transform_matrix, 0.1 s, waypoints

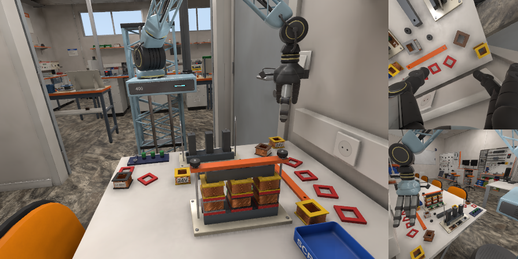R 503 537 212, -1 0 -100, -86 51 1, 104, tips 0 -69 176, 30 123 158, 0 58 178, -30 123 158. Camera 1231 133 430, -94 7 -34, 9 99 -6
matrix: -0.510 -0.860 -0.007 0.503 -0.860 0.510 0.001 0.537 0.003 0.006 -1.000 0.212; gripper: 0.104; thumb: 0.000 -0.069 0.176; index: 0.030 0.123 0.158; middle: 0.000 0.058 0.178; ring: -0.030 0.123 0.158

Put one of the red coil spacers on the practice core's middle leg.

matrix: -0.210 -0.978 -0.004 0.540 -0.978 0.210 0.006 0.545 -0.006 0.005 -1.000 0.171; gripper: 0.086; thumb: 0.000 -0.060 0.176; index: 0.030 0.125 0.157; middle: 0.000 0.046 0.177; ring: -0.030 0.125 0.157
